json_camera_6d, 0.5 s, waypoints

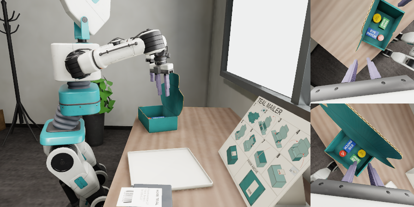R 47 -56 1237, 10 94 34, 76 15 -64, 42. L -5 -161 1494, -2 97 25, -64 18 -75, 36. Base. Camera 1249, 1 -97 -26
{"right": {"position": [0.047, -0.056, 1.237], "rotation": [0.645, -0.319, 0.695, 0.758, 0.146, -0.636], "gripper": 0.042}, "left": {"position": [-0.005, -0.161, 1.494], "rotation": [0.771, 0.176, -0.612, -0.637, 0.182, -0.749], "gripper": 0.036}, "base": [0.000, 0.000, 0.000]}

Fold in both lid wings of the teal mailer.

{"right": {"position": [0.088, -0.104, 1.197], "rotation": [0.153, -0.302, 0.941, 0.988, 0.024, -0.153], "gripper": 0.036}, "left": {"position": [0.038, -0.173, 1.467], "rotation": [0.365, 0.244, -0.899, -0.931, 0.068, -0.360], "gripper": 0.036}, "base": [0.000, 0.000, 0.000]}
